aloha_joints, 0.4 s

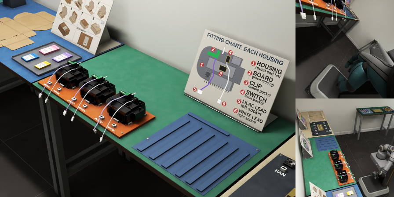R joints -89 50 -37 104 8 65 139, 280 237 13, -1 0 -100, 1 -100 0, 16, tips 14 19 91, 14 59 91, 5 37 62. Torso joints 551. Base. Camera -292 -1432 1079, 57 61 -55, 73 -69 -1
[-1.557, 0.871, -0.639, 1.819, 0.146, 1.140, 2.428, 0.20, 0.014, 0.019, 0.091, 0.014, 0.059, 0.091, 0.005, 0.037, 0.062, 0.551, 0.000, 0.000, 0.000]

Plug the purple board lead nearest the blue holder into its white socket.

[-1.500, 0.785, -0.775, 2.100, 0.033, 0.868, 2.332, 0.20, 0.014, 0.019, 0.091, 0.014, 0.059, 0.091, 0.005, 0.037, 0.062, 0.551, 0.000, 0.000, 0.000]
